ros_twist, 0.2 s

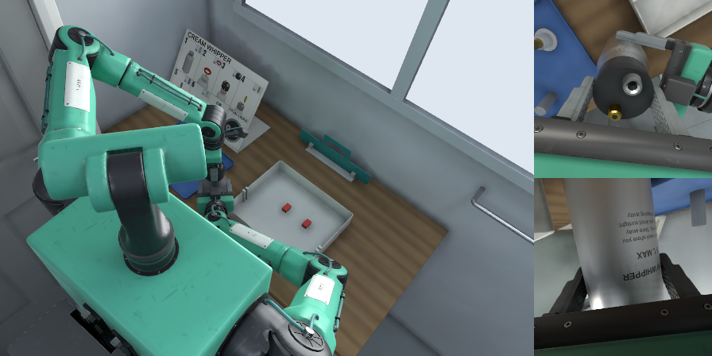R 502 290 108, 69 66 -31, -69 72 0, 79. L 498 288 200, 0 0 -100, -72 -69 0, 66. Base. Camera -99 -277 1270, 51 31 -80, 60 -79 7

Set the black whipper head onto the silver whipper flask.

right_twist: {linear: {x: 0.000, y: 0.000, z: 0.000}, angular: {x: 0.00, y: 0.00, z: 0.00}}
right_gripper: {position: 0.069}
left_twist: {linear: {x: 0.001, y: 0.001, z: -0.005}, angular: {x: 0.00, y: 0.00, z: 0.82}}
left_gripper: {position: 0.076}
cmd_vel: {linear: {x: 0.000, y: 0.000}, angular: {z: 0.00}}
